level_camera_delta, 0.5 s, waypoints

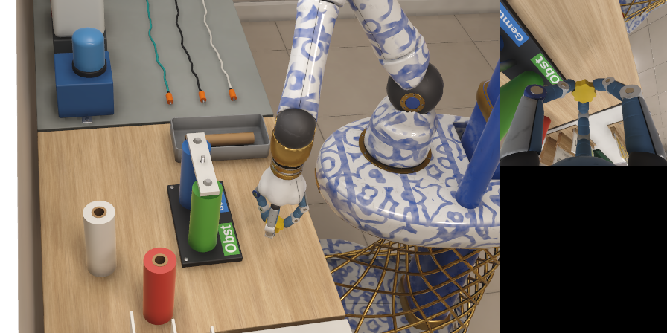R 167 1110 977, -1 100 -1, 68 0 -73, 30, tips 0 -22 146, 21 12 146, -20 11 146. Base. Camera 1212, 7 70 71, 99 -11 0

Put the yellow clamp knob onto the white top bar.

R448385532500414500485t500507497i490494496m510494496 B500500500
